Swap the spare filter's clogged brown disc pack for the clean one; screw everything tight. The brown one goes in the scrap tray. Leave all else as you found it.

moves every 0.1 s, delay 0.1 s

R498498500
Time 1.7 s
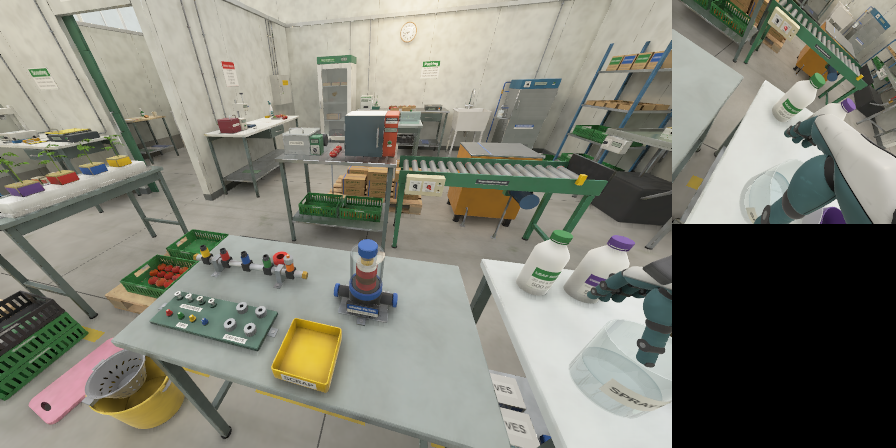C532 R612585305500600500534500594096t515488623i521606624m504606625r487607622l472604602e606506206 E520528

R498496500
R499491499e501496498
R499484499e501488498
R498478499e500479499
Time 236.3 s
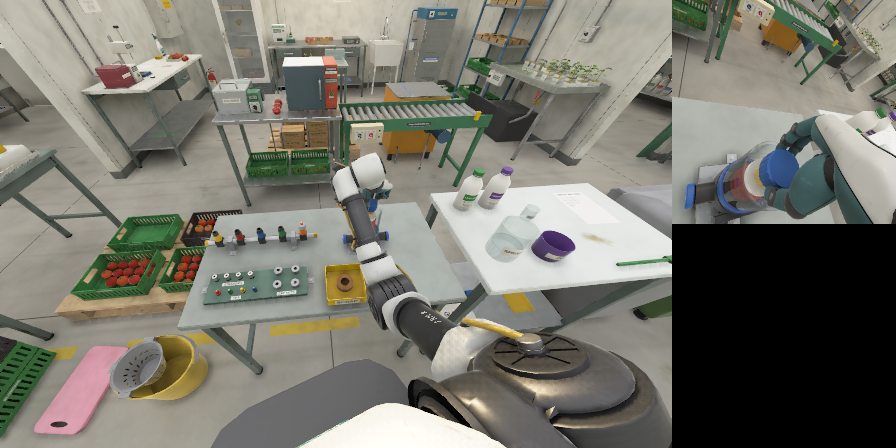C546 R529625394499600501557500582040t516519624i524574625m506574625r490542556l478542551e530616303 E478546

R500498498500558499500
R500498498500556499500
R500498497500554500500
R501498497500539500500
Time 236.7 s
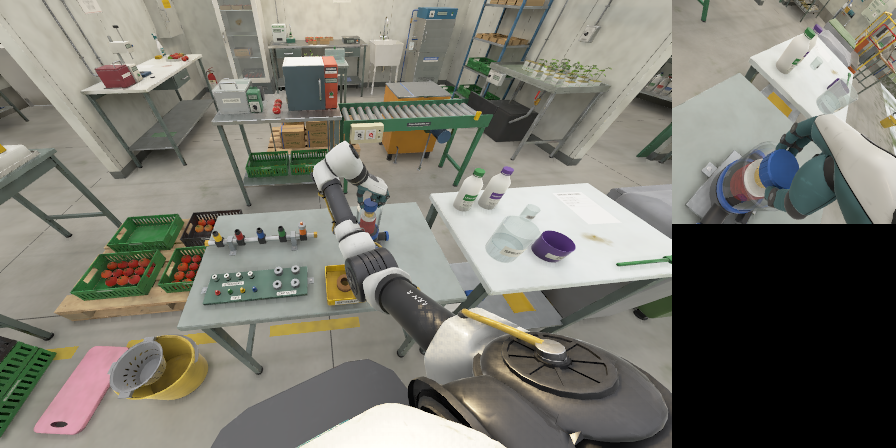C546 R529625394500600501599500517040t516519624i524574625m506574625r490543556l478542551e518603312 E478546

R501498497500519500500
hold
hold
R500498497t501528493i498486497m500486496
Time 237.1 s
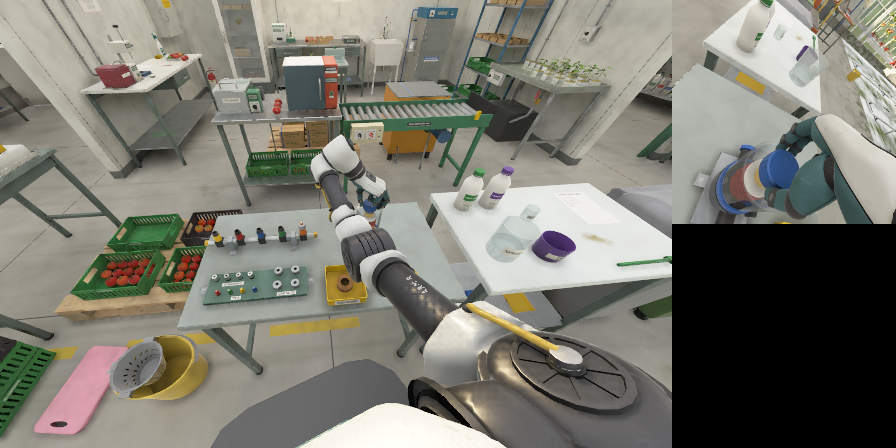C546 R529625394500600501600500491040t516519624i524574625m506574625r490543556l478542551e516594318 E478546

R500498497500499500500t500514498i499493499m500493499
R500498497500497500500t499500500i500501500m500501500
R500498497500490500500t500498500i500502500m500502500
R499498498500480500500t499496500i500504500m500505500
R499499499500466501500t499495500i500506500m500506500r500498502l500499502
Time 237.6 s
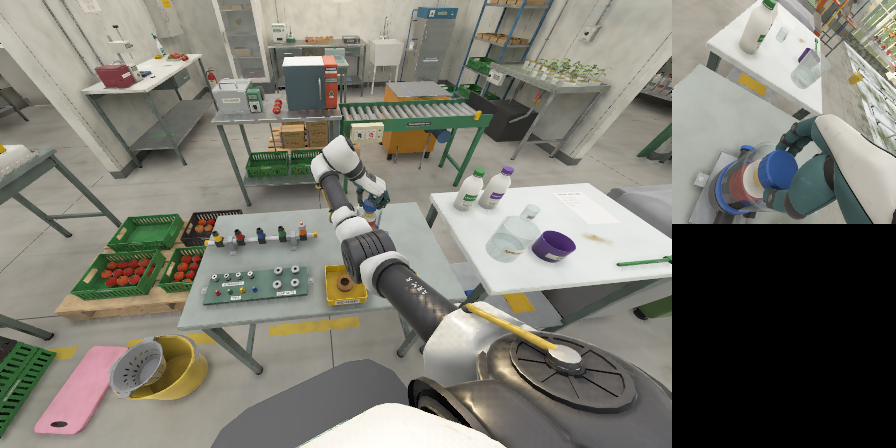C546 R529625394500600500600500496044t516516625i524575625m506575625r490543556l478542551e516595317 E478546

R500499499500454501500r500499504l501498503
R500499499500448500500t499499500i499502500m500502500r500497504l501498506
R500498499501447499500r500499506l500499503
R500498499501447500500r500499503
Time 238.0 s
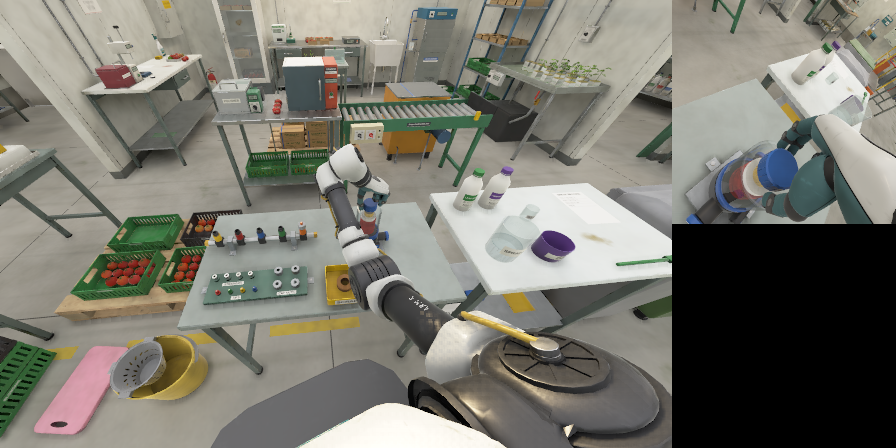C546 R529625394499600500586501551054t515512625i524581625m506580626r490541559l479540554e521608309 E478546

R500498498500447500500r500500502l500500502
R499498499500447500500r500500502
R499498499500447500500
R499498499500447500500r500500502l501500502
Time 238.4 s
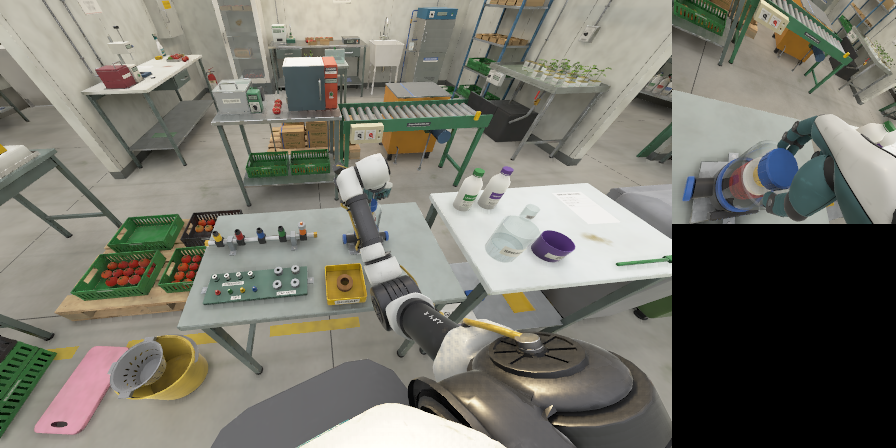C546 R529625394500600500529500596052t515513625i523580625m506580626r490540563l478540557e534617303 E478546

R499498498500447501500r500500502
R499499498500447501500
R500498498500447501500
R500497499500447501500
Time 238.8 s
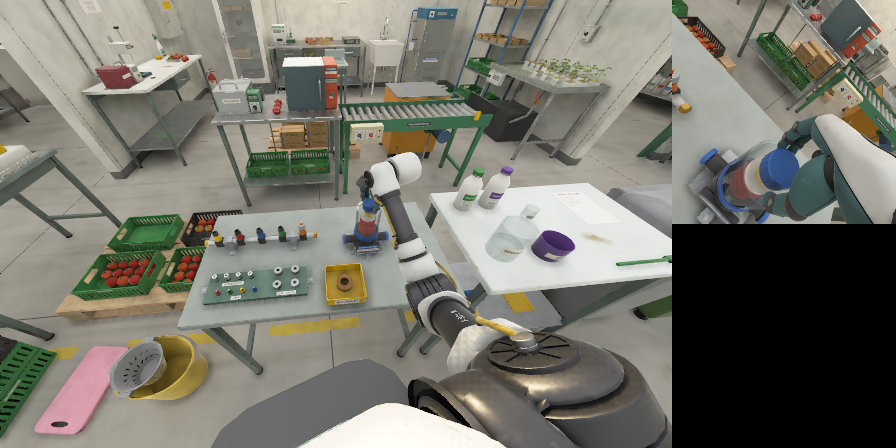C546 R529625394500600500457500590052t515513625i523580625m506580626r490540566l479540559e553614304 E478546

R500497499499451501500
R499497499500468501500
R499498499500486501500
hold
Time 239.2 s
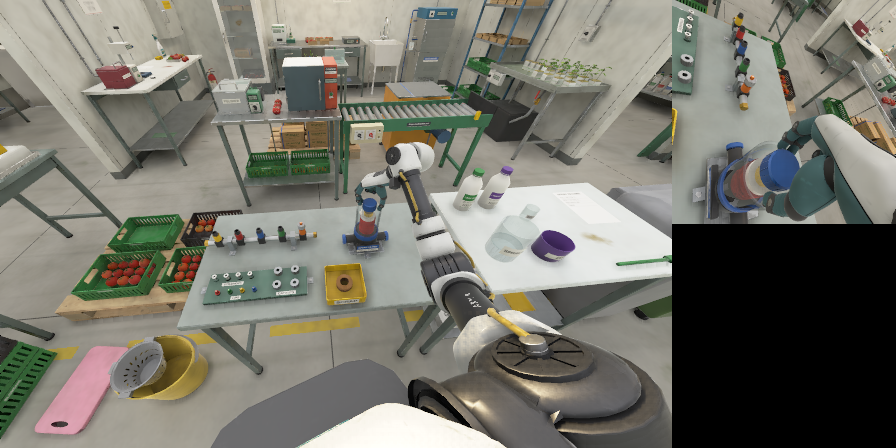C546 R529625394500600500412500547052t515513625i523580625m506580626r490540566l479540559e558605311 E478546

hold
hold
R500498499500501500500t500505500i500495500m500495500
R499498499500502500500
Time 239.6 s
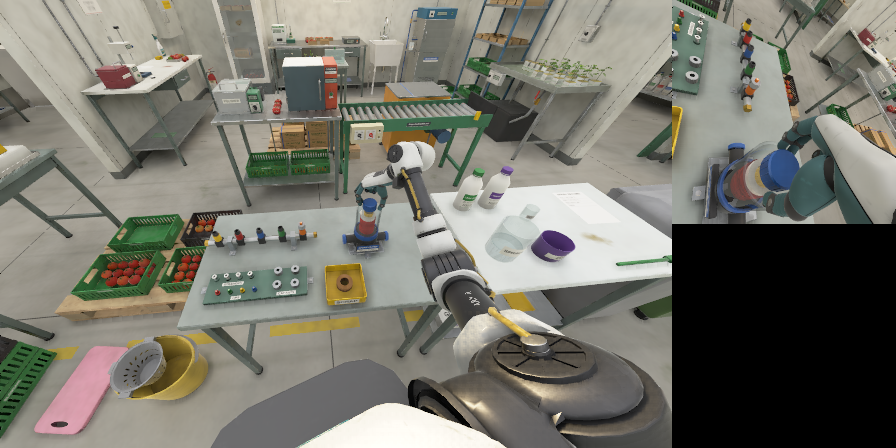C546 R529625394499600500410500544052t515513625i523580625m506580626r490540566l479540559e559604312 E478546

R499498499500503500500t500505500i500495500m500495500
Rt500505500i500501500m500499500
R500498498500502500500t500501500i500499500m500499500
R500498498500503500500t501517496i499491498m500491497r500500499l500500499
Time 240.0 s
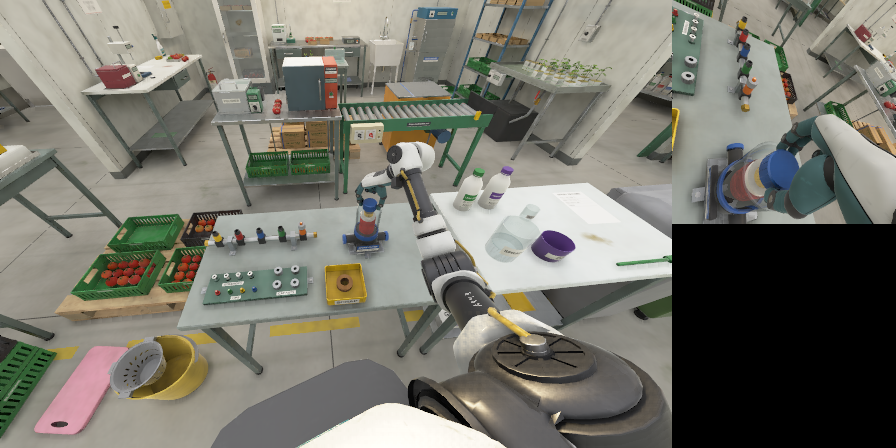C546 R529625394499600500412500547044t515517625i524576625m506576626r490540566l479540559e559605311 E478546

R500499498500511500500t503534489i498482496m500482494r500500497l500500497
R499499499500521499500t505545481i498476493m499475490
R499498498500535499500m499476491r500500497
R499498499500546500500t506544481i497475493m499475490r500500497l501501498
